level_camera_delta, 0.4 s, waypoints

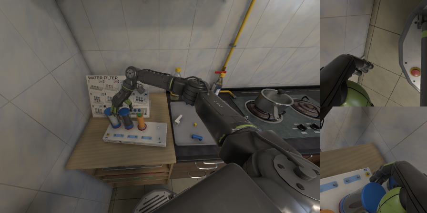R -199 447 398, 1 100 0, -82 1 -57, 60, tips 15 9 125, 24 84 126, 6 84 126, -10 40 66, -22 39 60. L -234 959 -185, 54 61 -59, 69 -71 -10, 96, tips 15 12 123, 21 -106 124, 4 -106 125, -13 -107 122, -28 -104 102. Base. Head -25 45. Camera 1446, 0 71 71, 100 0 0

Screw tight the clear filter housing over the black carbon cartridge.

R499500501500507500492t500504500i500496500m500495500r500500500l500500500 L500500500500500500500 E501500
